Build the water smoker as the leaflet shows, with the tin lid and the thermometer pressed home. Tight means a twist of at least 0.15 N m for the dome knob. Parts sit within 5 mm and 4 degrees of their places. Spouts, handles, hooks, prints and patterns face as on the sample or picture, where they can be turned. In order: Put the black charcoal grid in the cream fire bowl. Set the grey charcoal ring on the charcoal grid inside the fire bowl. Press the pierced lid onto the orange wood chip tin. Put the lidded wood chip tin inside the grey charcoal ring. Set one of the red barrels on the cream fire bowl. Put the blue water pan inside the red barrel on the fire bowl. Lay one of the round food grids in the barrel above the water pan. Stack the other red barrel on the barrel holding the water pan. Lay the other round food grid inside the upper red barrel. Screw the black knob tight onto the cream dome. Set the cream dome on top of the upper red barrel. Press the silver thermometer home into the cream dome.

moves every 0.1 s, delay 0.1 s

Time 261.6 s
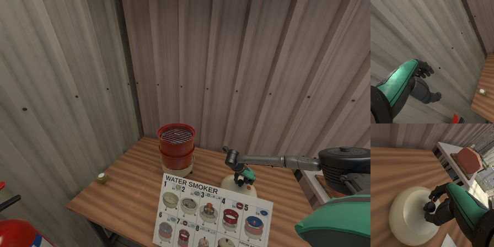C528 R582648362501600499597500525041t514519624i524574625m506575625r490539564l479539558e600554301 L376518322479592531549538421058t515490624i521417625m504417626r487416622l473414609e381545231 E477526

R500500500500453500500
R501500500500453501500r500501501
R501500500501454501500t501503500i499498500m500497500r500501501
R501500500501454501500t501504500m500498500
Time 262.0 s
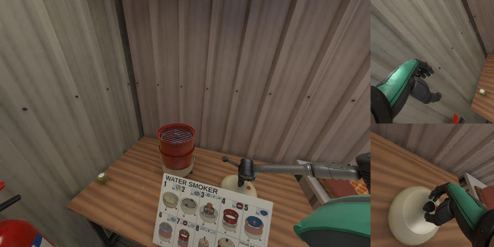C528 R582648362501600499557501582041t515519624i524574625m506575625r490540565l479539559e610549291 L376518322479592532549538421058t515490624i521417625m504417626r487416622l473414609e381545231 E477526

R501500500500455501500t501513498i499494499m500494498r500501498l500501498
R501499501501463501500t500502500i500499500m500499500r499500500l501500500
R501499501501474501500t500498500r500500501l500500501
R502499502501486500500t499495501m500502501
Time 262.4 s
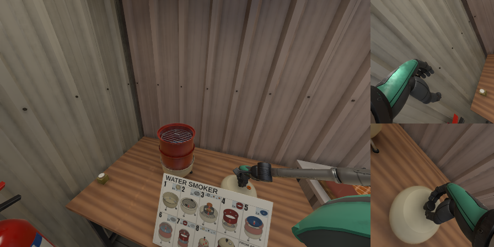C528 R581648361501600499501501600031t516525624i523570625m506571625r490540565l479539559e616544284 L376518322479592532549538421058t515490624i521417625m504417626r487416622l473414609e381545231 E477526

hold
Rt500499500
hold
R500500500500502501500t500504500i500498500m500497500
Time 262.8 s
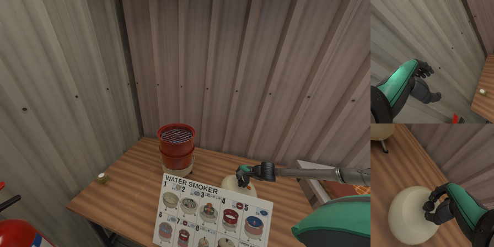C528 R582648362501600500493500600036t515521624i523572625m506572625r490540566l478539560e616544283 L376518322479592531549538421058t515490624i521417625m504417626r487416622l473414609e381544231 E477526

R499500499499508500500t500505500i500495500m500495500
R498501499499516500500m500495500
R498501499500529500500t500504500i500495500m500495500
R498500500500541500500i500499500m500499500
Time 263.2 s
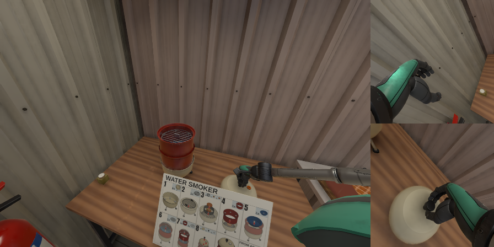C528 R581648361500600499510501599027t515525624i523567625m506567625r490540566l478539560e616544283 L376518322478592532549538422058t515490624i521417625m504417626r487416622l473414609e381545231 E477526

R499499500500547499500t501512497i499495499m500495498r500500498l500500498e485510522
R499500500499548499500t503523493i499491497m500491496r500500497l501500497
R500500500499547499500t504526491i498488496m499488495
R500499500499547500500t504526491i498486496m499486495r500500497l501501497
